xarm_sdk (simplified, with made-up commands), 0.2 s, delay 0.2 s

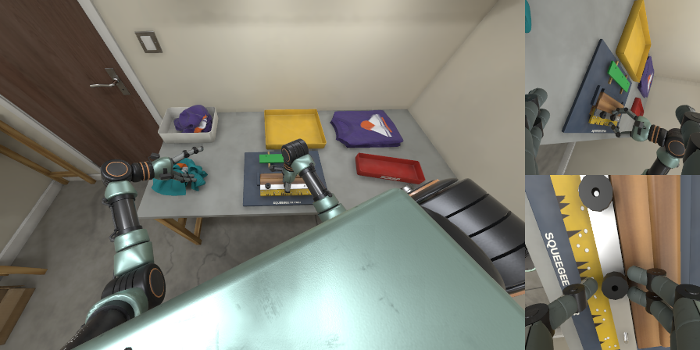R 418 -291 860, 0 0 -100, 86 -51 0, 30, tips 0 -24 146, 12 23 147, -12 23 146. L 577 38 1009, 17 -85 -50, 10 -49 86, 126, tips 0 75 145, 12 -74 147, -12 -74 147. Base. Camera 116 -30 1554, 48 -23 -85, -42 -91 0
right.set_servo_cartesian([418.2, -291.2, 859.9, -179.9, 0.2, 59.1])
right.set_gripper_position(201)
right.move_thumb(0.0, -24.0, 145.5)
right.move_index(11.5, 23.2, 146.9)
right.move_middle(-11.5, 22.8, 146.2)
left.set_servo_cartesian([577.3, 38.5, 1008.6, 120.2, 0.0, 11.2])
left.set_gripper_position(850)
left.move_thumb(0.0, 75.2, 145.4)
left.move_index(11.5, -74.1, 146.5)
left.move_middle(-11.5, -74.1, 146.5)
base.move(0.0, 0.0, 0.0)

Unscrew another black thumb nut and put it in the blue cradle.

right.set_servo_cartesian([420.2, -291.0, 860.1, -180.2, -0.1, 6.1])
right.set_gripper_position(200)
right.move_thumb(0.0, -24.1, 145.5)
right.move_index(11.5, 23.3, 146.8)
right.move_middle(-11.5, 23.7, 146.1)
left.set_servo_cartesian([577.4, 38.5, 1008.5, 120.2, -0.1, 11.2])
